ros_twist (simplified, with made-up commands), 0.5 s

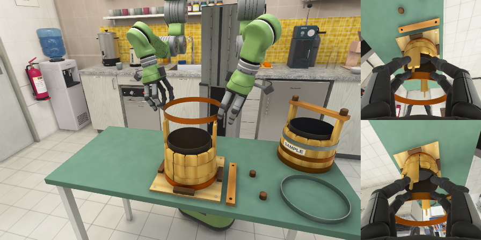R 557 27 1094, -2 29 -96, -100 -7 1, 40, tips 19 -28 146, 18 28 147, -18 28 147, -18 -29 146. L 542 282 1097, 2 -28 -96, 100 7 0, 40, tips 18 28 147, 18 -28 147, -18 -28 147, -18 29 147. Base. Camera 1133 479 1370, -76 -49 -43, -53 85 -4

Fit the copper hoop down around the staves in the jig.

right_twist: {linear: {x: -0.001, y: 0.006, z: 0.000}, angular: {x: -0.01, y: 0.00, z: 0.00}}
right_gripper: {position: 0.040}
right_thumb: {thumb_x: 0.000, thumb_y: 0.000, thumb_z: 0.000}
right_index: {index_x: 0.000, index_y: 0.000, index_z: 0.000}
right_middle: {middle_x: 0.000, middle_y: 0.000, middle_z: 0.000}
right_ring: {ring_x: 0.000, ring_y: 0.000, ring_z: 0.000}
left_twist: {linear: {x: -0.001, y: 0.006, z: -0.001}, angular: {x: -0.01, y: 0.00, z: 0.00}}
left_gripper: {position: 0.040}
left_thumb: {thumb_x: 0.000, thumb_y: 0.000, thumb_z: 0.000}
left_index: {index_x: 0.000, index_y: 0.000, index_z: 0.000}
left_middle: {middle_x: 0.000, middle_y: 0.000, middle_z: 0.000}
left_ring: {ring_x: 0.000, ring_y: -0.002, ring_z: 0.000}
cmd_vel: {linear: {x: 0.000, y: -0.008}, angular: {z: -0.060}}
